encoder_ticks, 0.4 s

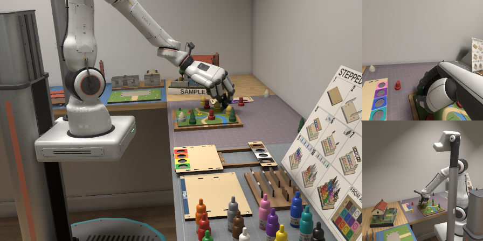R joints -36 0 138 -98 36 142, 537 224 53, 31 29 -91, 85 -52 13, 13, tips 21 51 176, 34 86 178, 8 84 178, -14 60 82, -30 58 74. Torso joints 398. Base. Camera 542 -1332 464, -11 95 -30, 99 10 -5
1635,2043,3623,936,2457,3659,13,21,51,176,34,86,178,8,84,178,-14,60,82,-30,58,74,398,0,0,2048

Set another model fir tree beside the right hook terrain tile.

1635,2057,3627,906,2458,3693,0,22,55,175,33,83,177,8,82,177,-14,59,82,-30,58,74,398,0,0,2048
